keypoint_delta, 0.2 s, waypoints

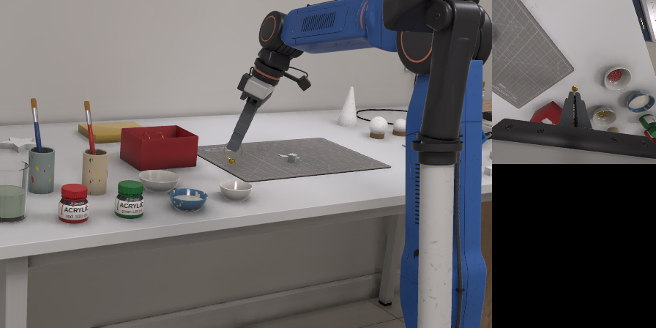R 17 465 1791, -32 95 7, -21 0 -98, 3. Camera 552, 3 27 96, 100 -9 0

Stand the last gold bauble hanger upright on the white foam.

R487456505505500505501500516
